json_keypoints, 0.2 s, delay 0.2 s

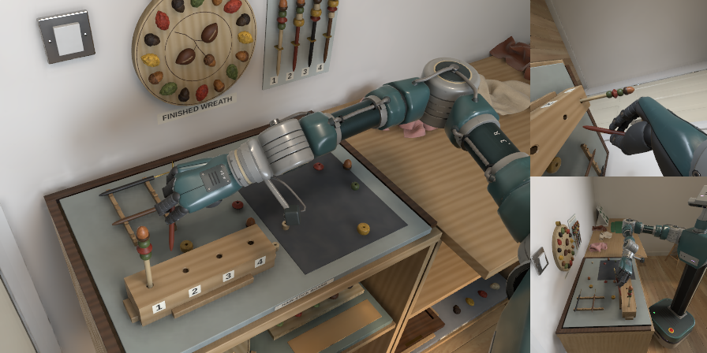R 621 -30 163, 64 3 -76, 28 92 28, 2, tips 15 37 125, 25 54 127, 6 54 125, -10 43 56, -22 42 51. Base. Camera 224 427 785, 33 -66 -67, -87 -49 5
{"arm": {"points": [543.5, -33.4, 254.8, 617.6, -39.9, 160.0, 624.0, -19.3, 166.2], "thumb": [14.8, 36.8, 124.8], "index": [25.0, 54.2, 126.6], "middle": [6.2, 54.2, 124.9], "ring": [-10.4, 43.0, 56.2], "little": [-21.9, 41.9, 51.3]}, "base": [0.0, 0.0, 0.000]}

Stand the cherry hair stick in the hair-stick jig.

{"arm": {"points": [510.9, -17.4, 247.8, 597.5, -24.3, 164.3, 598.9, -4.4, 166.6], "thumb": [17.8, 47.7, 121.8], "index": [22.2, 46.9, 123.6], "middle": [6.2, 53.2, 124.9], "ring": [-10.6, 43.3, 55.9], "little": [-21.6, 41.9, 51.4]}, "base": [0.0, -0.2, 0.000]}
